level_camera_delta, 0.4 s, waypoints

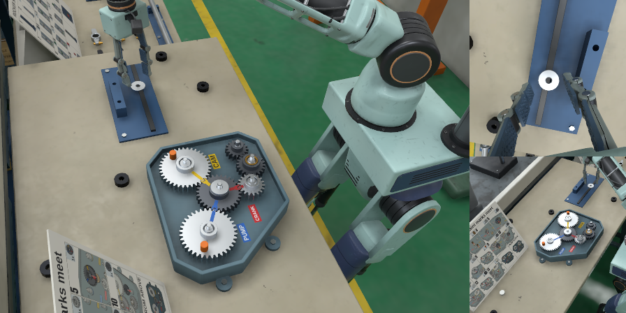R -201 770 937, 9 99 -9, -70 0 -72, 52. Base. Camera 828, 5 75 65, 100 -7 0

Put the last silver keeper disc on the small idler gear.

R500526498500500500500
